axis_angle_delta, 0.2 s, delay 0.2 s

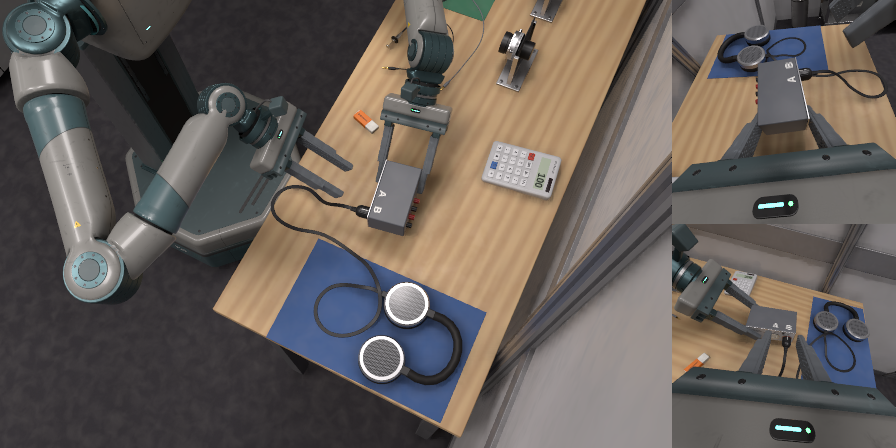R 618 -176 165, 75 12 -64, 16 -99 0, 47. L 704 -87 66, 11 -72 -69, -99 -15 0, 75. Camera 925 -605 1213, -24 30 -92, 88 46 -8

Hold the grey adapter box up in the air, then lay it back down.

right position: 2.8 1.1 -1.8; rotation: -0.04 -0.93 0.37 0.1
left position: 2.2 2.3 5.0; rotation: -0.95 -0.32 -0.04 0.9; gripper: 6.5
